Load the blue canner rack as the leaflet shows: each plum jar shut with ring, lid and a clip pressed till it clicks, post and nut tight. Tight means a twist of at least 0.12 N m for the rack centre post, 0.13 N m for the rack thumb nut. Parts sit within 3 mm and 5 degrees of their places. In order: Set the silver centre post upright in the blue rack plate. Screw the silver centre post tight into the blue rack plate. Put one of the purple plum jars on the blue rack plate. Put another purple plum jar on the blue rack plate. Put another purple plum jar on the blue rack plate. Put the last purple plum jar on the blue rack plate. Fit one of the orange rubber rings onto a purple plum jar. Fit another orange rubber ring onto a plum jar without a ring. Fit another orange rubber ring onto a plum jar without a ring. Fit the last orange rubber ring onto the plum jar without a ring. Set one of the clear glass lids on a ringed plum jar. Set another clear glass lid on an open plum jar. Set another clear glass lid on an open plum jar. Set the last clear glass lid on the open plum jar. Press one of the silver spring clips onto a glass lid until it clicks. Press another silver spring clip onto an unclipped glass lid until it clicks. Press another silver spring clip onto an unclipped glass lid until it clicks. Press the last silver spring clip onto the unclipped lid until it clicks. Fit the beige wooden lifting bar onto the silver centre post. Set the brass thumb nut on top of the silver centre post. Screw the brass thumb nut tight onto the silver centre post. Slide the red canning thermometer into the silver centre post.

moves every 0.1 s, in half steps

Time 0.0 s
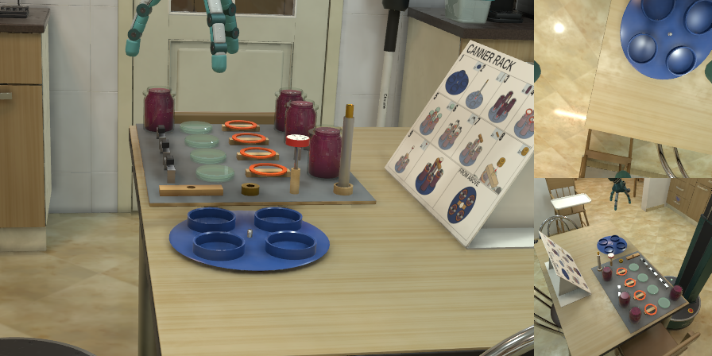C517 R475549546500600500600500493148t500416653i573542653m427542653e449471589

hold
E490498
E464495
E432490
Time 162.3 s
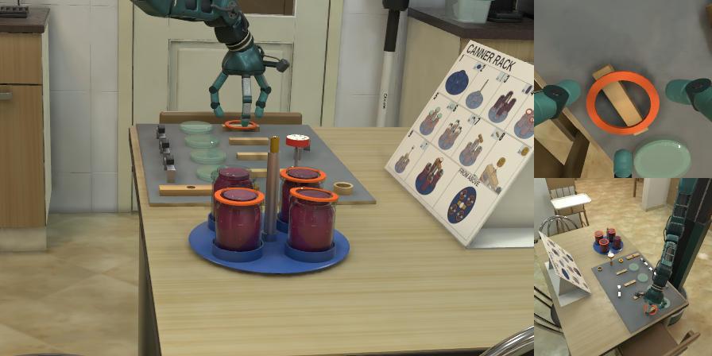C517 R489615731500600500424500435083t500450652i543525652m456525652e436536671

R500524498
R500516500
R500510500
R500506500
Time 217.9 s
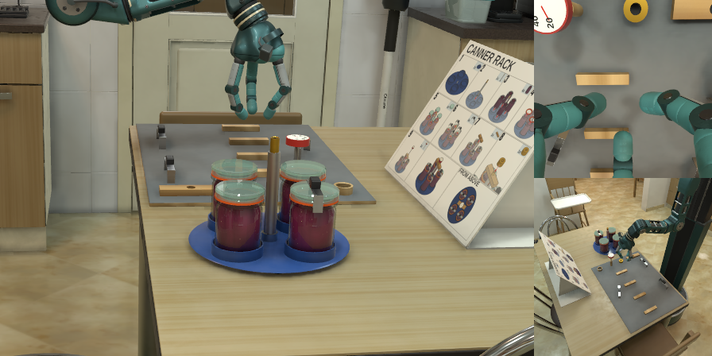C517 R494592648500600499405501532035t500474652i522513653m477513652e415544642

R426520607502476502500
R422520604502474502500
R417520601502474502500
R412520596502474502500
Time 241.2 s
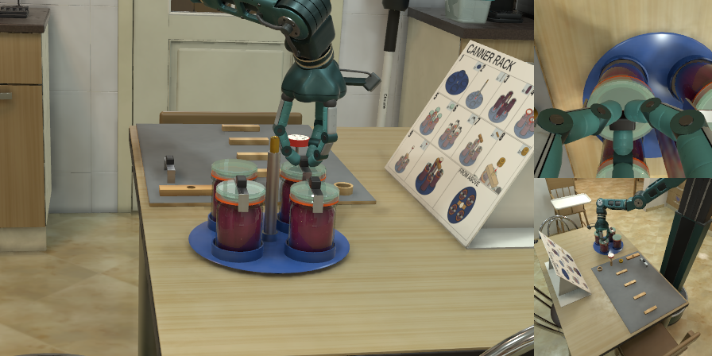C517 R519594582500600500460500408011t500490652i509505652m482510653e461518605

R500514500
hold
R500510500t500500501i500500501m507496499
R500504500t500500502i501500502m510494498
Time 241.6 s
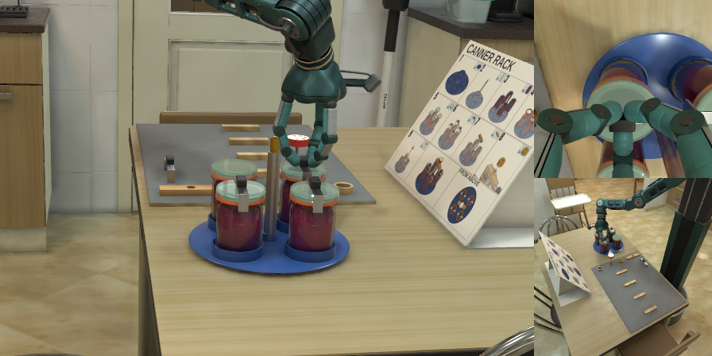C517 R519594582500600500460500408011t500490652i509505652m482510653e462518604

R498496500t500500502
R498488500t500500502i500500502m512493497
R498482500t500501500i499499500m514492494
R500484500t500502498i497498498m517490492
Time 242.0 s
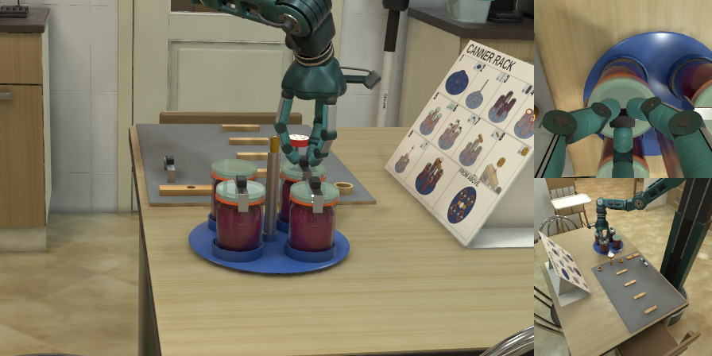C517 R519592582499600500460500408014t500488655i511507655m483510656e460520605

hold
hold
Rt500500499i498499497m497502499
hold
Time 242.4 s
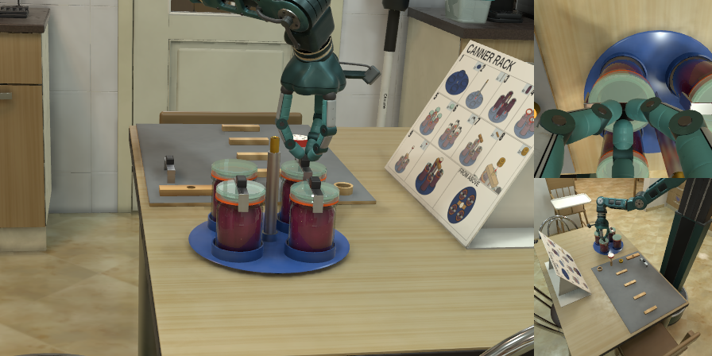C517 R518591582500600500460500408007t500490653i510506654m488507653e460520605

Ri499500500m499500500
R500500502500502500500t500499501i501501502
R500498500t500498501i503502502
R500496500500500500500t500497501i503502501m500500501
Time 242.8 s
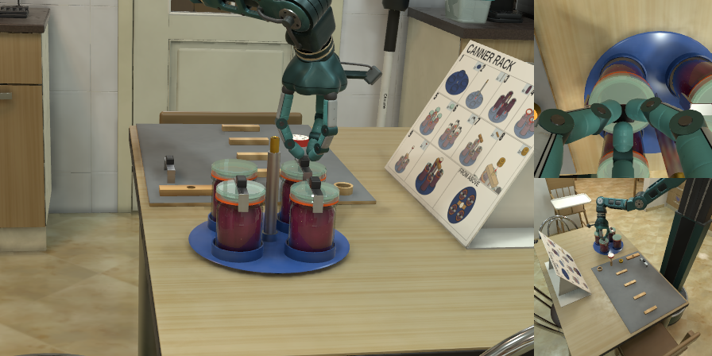C517 R519591582500600500459500409009t500489653i510506654m486508653e460520605

R500488500500498500500t500497500i503502500m499501500
R500478500t500494500i506503500m496502500
R500472502t500490499i509505499m492505499
R498470500t500488499i510506499m491505499
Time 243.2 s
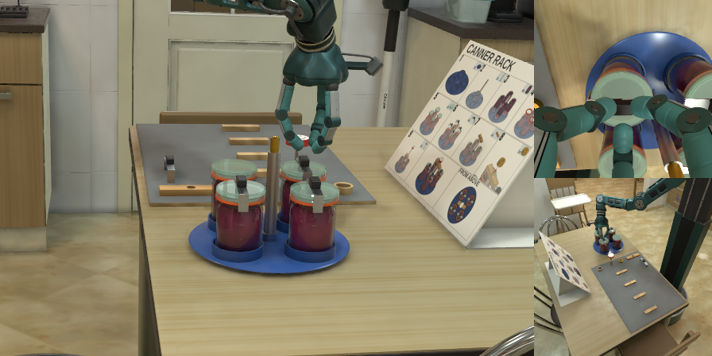C517 R519587582500600500460500408020t500482653i516509654m483510653e460520606

R498480500i507504499m494503499
Rt500496500
hold
hold
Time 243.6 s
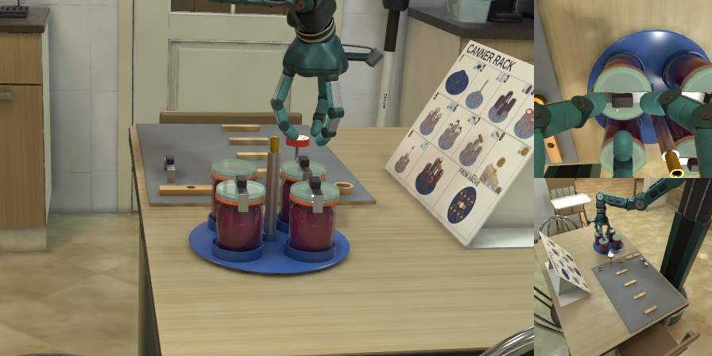C517 R519584582500600500460500408035t500474652i523513653m478513652e459521606

hold
R500490500e500490500
R500474500e498474500
R500460500e498462500
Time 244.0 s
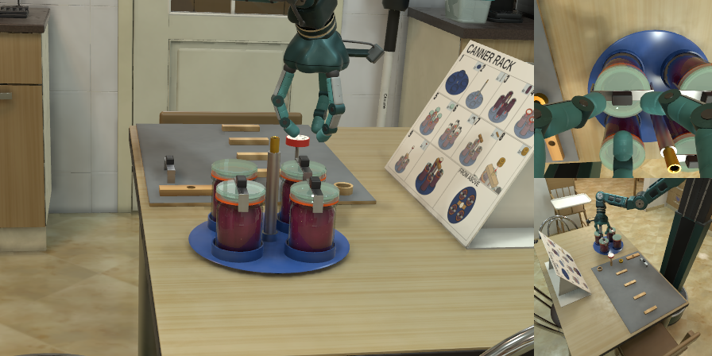C517 R519582582500600500460500408036t500474652i523513653m477513652e459518606

R498456502e498460500
R498462502e498460500
R500478500e500472500
Re500488500
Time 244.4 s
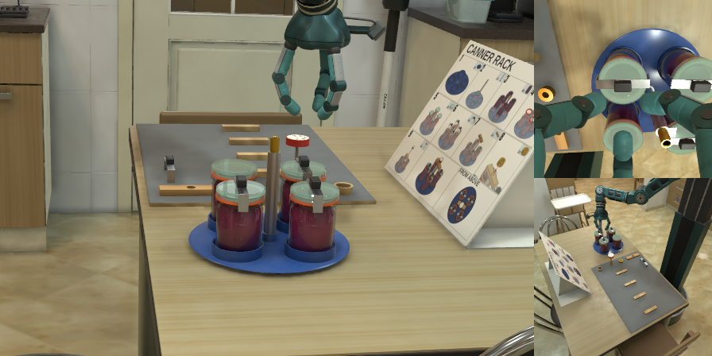C517 R519574582500600500460500408036t500474652i523513653m477513652e459510606

R500500500
hold
hold
B499500500
B490500500
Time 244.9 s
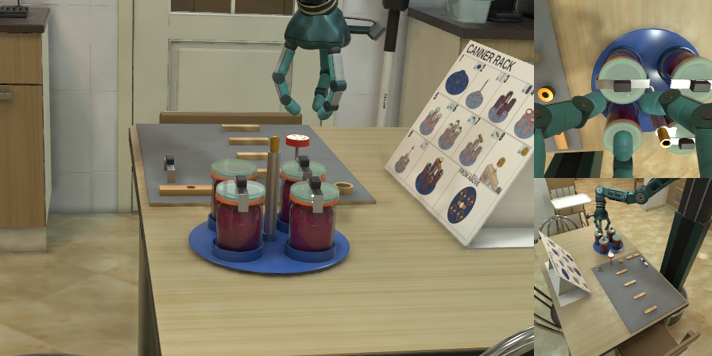C517 R518574582500600500460500408036t500474652i523513653m477513652e459510606

B476500500
B462500500
B457500500
B462500499
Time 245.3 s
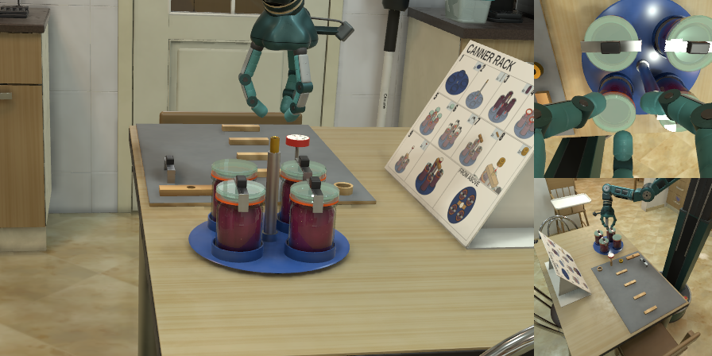C517 R503574576500600500460500408036t500474652i523513653m477513652e446510601

B476500500
hold
hold
hold
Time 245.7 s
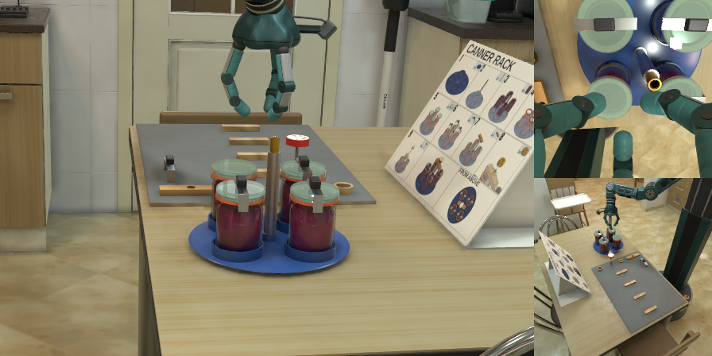C517 R500574575500600500460500408036t500474652i523513653m477513652e440510599

hold
hold
hold
hold
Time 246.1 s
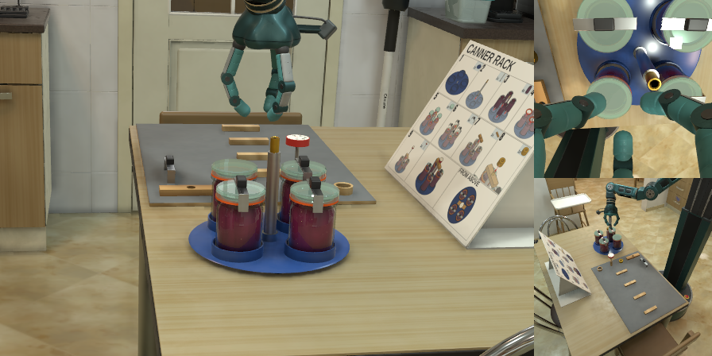C517 R499573575500600500460500408036t500474652i523513653m477513652e441510599

hold
hold
hold
R488502512500506500500
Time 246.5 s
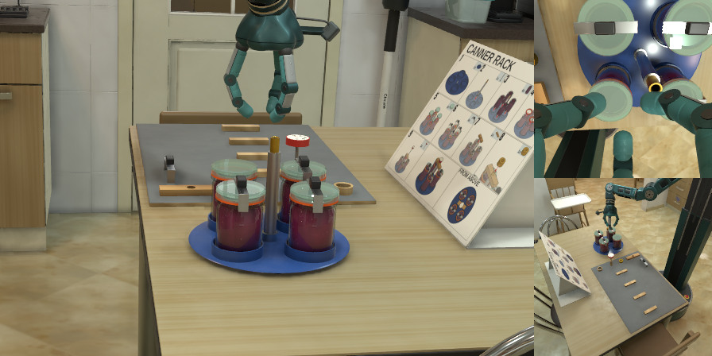C517 R500574575500600500460500408036t500474652i523513653m477513652e441510599

R475506529500514500500
R463512552500522500500
R456518569500528500500
R445528588500536500500
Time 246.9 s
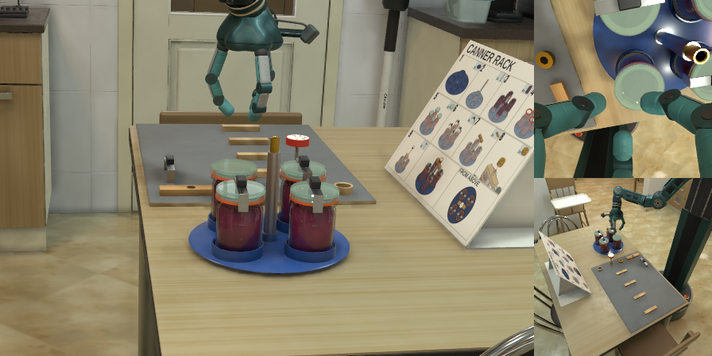C517 R492577587500600500444500417036t500474652i523513653m477513652e430521608

R435534600500544500500
R430538605500546500500
R430540603500546500500
R430546603500546500500
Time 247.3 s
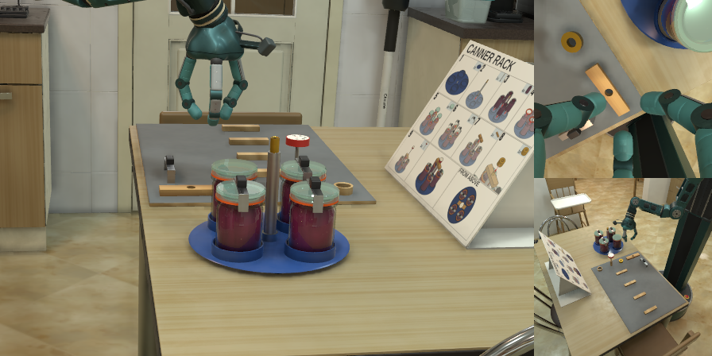C517 R477586609499600500419499441036t500474652i523513653m477513652e408533627

R432550602500544498500
R435554598500542498500
R436554593500542500500
R446548579502536500500
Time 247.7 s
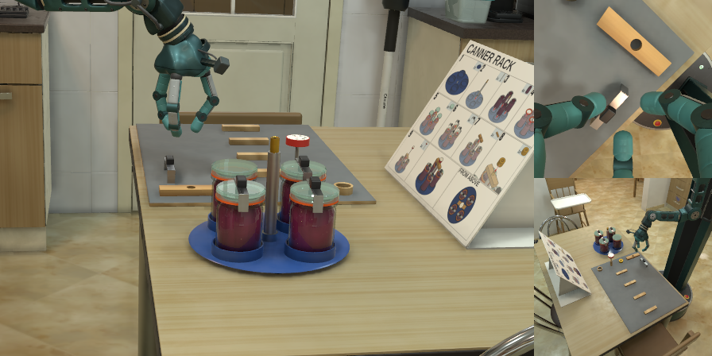C517 R463597630499600499405499469036t500474652i523513653m477513652e384533637

R457540565502528498500
R470528546502520498500
R480518532502514500500
R491510516
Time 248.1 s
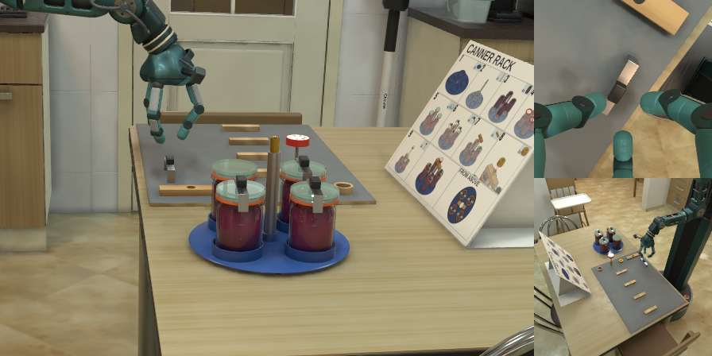C517 R457602639500600500402500482036t500474652i523513653m477513652e375532634

hold
hold
hold
Rt500493500i494497500m506497500
hold
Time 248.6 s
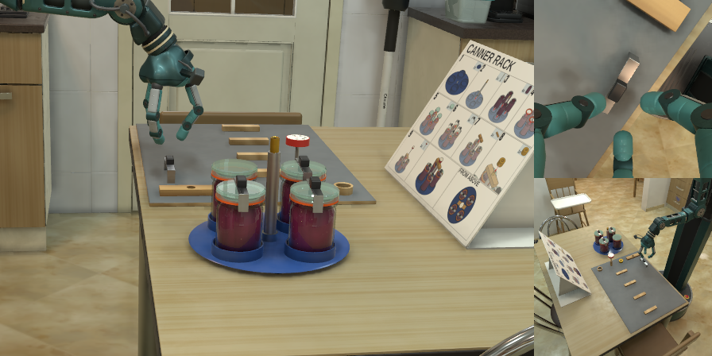C517 R457603639500600500402500482035t500473652i522513653m478513652e375532634

hold
hold
hold
hold
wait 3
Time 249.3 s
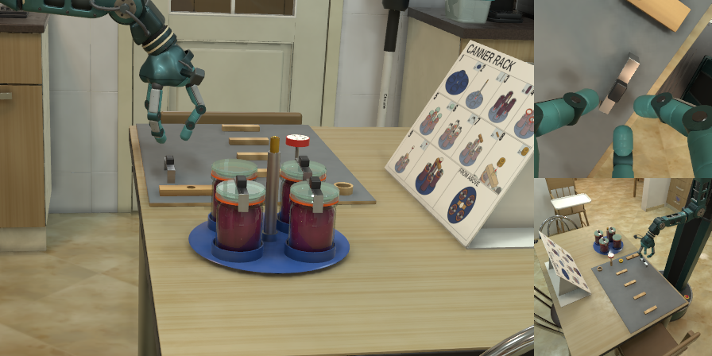C517 R457603639500600500402500482031t500467652i517510653m483510652e375532634

R498520502500502500500
R498538502
R498542500
R500534500
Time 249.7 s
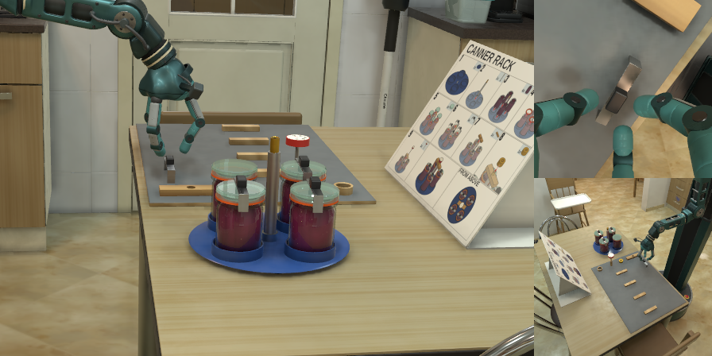C517 R457610639500600500401500483031t500467652i517510653m483510652e376532634

R500524500
R500516500
R500510500
R500506500
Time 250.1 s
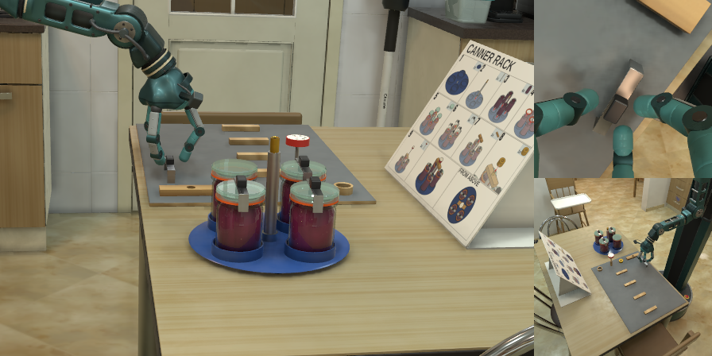C517 R457613639500600500401500483031t500467652i517510653m483510652e377532634

hold
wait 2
R500500500t500505502i496497500m504497500
hold
Rt500506501i496497500m504497500
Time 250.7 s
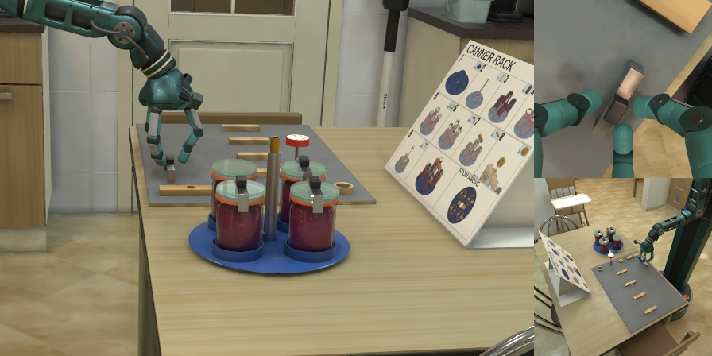C517 R457613640500600500401500483025t500471654i515508653m486508652e377532634

Rt500509499i496497500m504497500
Rt500510499i495497500m504497500
Rt500510499
Rt500509499m503498500
